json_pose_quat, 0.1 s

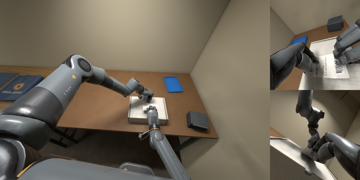R 495 -32 122, 78 13 -61, 60 10 79, 0, tips 18 36 123, 24 49 124, 6 49 125, -13 48 121. L 581 -26 103, -15 -9 -98, -55 84 1, 0, tips 14 -38 122, 24 -48 124, 6 -44 69, -13 -42 61. Base. Head 9 49. Camera 127 12 746, 65 10 -75, 15 -99 0
{"right": {"position": [0.495, -0.032, 0.122], "rotation": [0.286, 0.581, 0.684, 0.335], "gripper": 0.000, "thumb": [0.018, 0.036, 0.123], "index": [0.024, 0.049, 0.124], "middle": [0.006, 0.049, 0.125], "ring": [-0.013, 0.048, 0.121]}, "left": {"position": [0.581, -0.026, 0.103], "rotation": [0.088, 0.284, -0.955, 0.023], "gripper": 0.000, "thumb": [0.014, -0.038, 0.122], "index": [0.024, -0.048, 0.124], "middle": [0.006, -0.044, 0.069], "ring": [-0.013, -0.042, 0.061]}, "base": [0.000, 0.000, 0.000], "head": [0.151, 0.852]}

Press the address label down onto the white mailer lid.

{"right": {"thumb": [0.018, 0.044, 0.120], "index": [0.024, 0.044, 0.122], "middle": [0.006, 0.046, 0.123]}, "left": {"position": [0.581, -0.026, 0.099], "thumb": [0.015, -0.040, 0.122], "index": [0.024, -0.050, 0.124], "ring": [-0.014, -0.041, 0.060]}}
